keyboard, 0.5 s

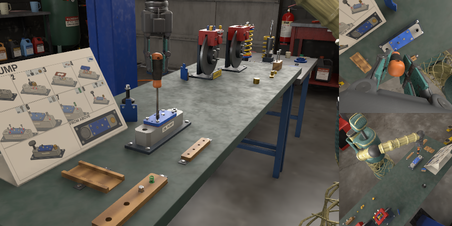R -36 204 939, 0 100 0, 98 0 18, 31. Camera 453, 0 36 93, 100 0 0

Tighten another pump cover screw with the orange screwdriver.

> r1 s2 q45 x8
